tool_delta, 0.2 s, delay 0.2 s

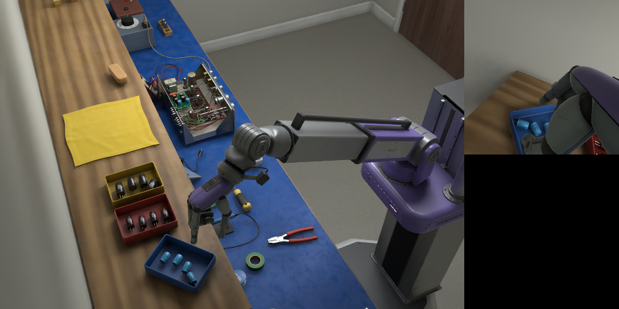R -76 930 663, -3 90 -44, -90 -21 -37, 28, tips 15 15 122, 15 80 123, 6 36 86, -8 31 77, -18 31 68. Camera 2378, -2 71 70, 100 2 0

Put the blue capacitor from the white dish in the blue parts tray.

R499480485501500500508t500494500i500505500m500500501r500500500l500501503
